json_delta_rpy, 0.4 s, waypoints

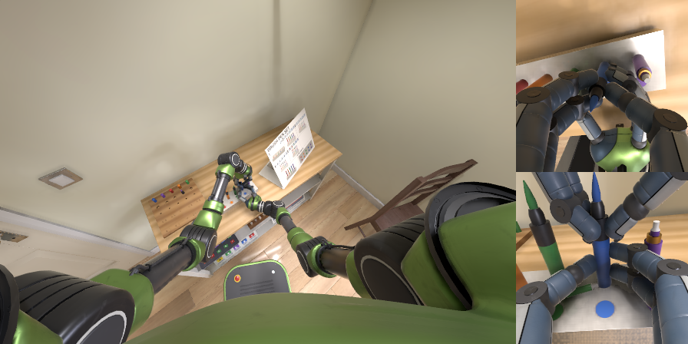R 564 8 66, 88 46 -10, 46 -89 1, 8, tips 0 -12 144, 12 13 146, -12 13 146. L 570 5 108, -1 13 -99, 14 -98 -13, 2, tips 0 10 145, 12 -12 147, -12 -6 145. Base. Camera 103 -11 939, 53 -8 -84, -15 -99 0

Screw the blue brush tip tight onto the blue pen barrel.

{"right": {"position": {"x": 0.0, "y": -0.3, "z": -0.2}, "rotation": {"roll": 0.0, "pitch": 0.0, "yaw": 0.1}, "grip": 0.00, "thumb": {"thumb_x": 0.0, "thumb_y": 23.1, "thumb_z": -12.4}, "index": {"index_x": 0.0, "index_y": -20.0, "index_z": -8.0}, "middle": {"middle_x": 0.0, "middle_y": -17.2, "middle_z": -7.6}}, "left": {"position": {"x": -1.4, "y": 0.2, "z": 0.7}, "rotation": {"roll": 0.0, "pitch": 0.9, "yaw": -29.5}, "grip": 0.00, "thumb": {"thumb_x": 0.0, "thumb_y": -9.6, "thumb_z": -4.5}, "index": {"index_x": 0.0, "index_y": 13.2, "index_z": -5.2}, "middle": {"middle_x": 0.0, "middle_y": 1.9, "middle_z": -0.8}}, "base": {"forward": -0.1, "left": -0.2, "turn_left": 0.0}}
